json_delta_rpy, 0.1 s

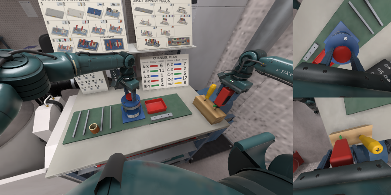R 380 -525 168, -1 1 -100, 100 0 -1, 62. L 536 -40 152, 1 2 -100, 87 50 1, 50. Base. Head -15 42. Camera 111 -22 520, 72 -19 -67, -26 -97 0

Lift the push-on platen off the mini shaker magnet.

{"left": {"grip": 0.36}}
